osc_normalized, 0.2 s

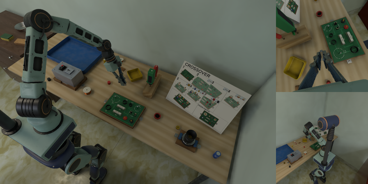R 499 -160 124, -4 -42 -90, -100 8 0, 10. Base. Camera -121 -591 1010, 54 27 -80, 46 -89 1

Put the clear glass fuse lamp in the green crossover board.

[-0.214, -0.206, -0.043, 0.033, 0.002, 0.029, 1.00, 0.000, 0.000, 0.000]
